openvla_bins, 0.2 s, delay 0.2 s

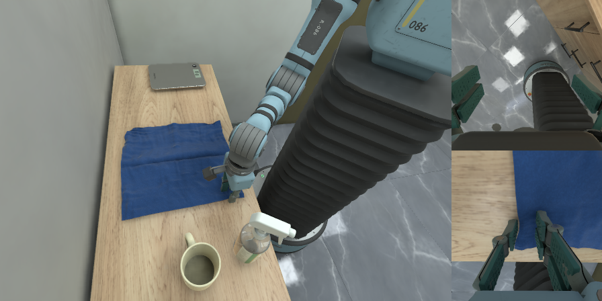R 14 118 617, -13 59 80, -25 -80 55, 26. L 397 290 312, -13 60 79, -89 -42 18, 120. Camera 1374, 13 -60 -79

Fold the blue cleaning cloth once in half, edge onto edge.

128 126 130 128 127 128 17 128 128 128 128 128 128 255
